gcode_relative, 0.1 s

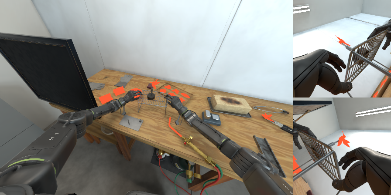R 664 -56 896, 74 58 -33, 9 40 91, 33, tips 12 17 104, 20 62 105, 5 62 105, -8 34 56, -18 33 50. L 679 148 895, 68 -66 -32, -3 41 -91, 33, tips 13 -17 104, 20 -62 105, 5 -62 105, -8 -34 55, -18 -33 50. Base. Head 9 41. Camera 138 13 1368, 74 11 -66, 15 -99 0

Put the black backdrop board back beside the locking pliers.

T1 G91 G1 X-1.6 Y-1.3 Z11.4 A0.0 B0.0 C0.0 S32.8
T2 G91 G1 X-1.7 Y1.8 Z12.6 A0.0 B0.0 C0.0 S33.3
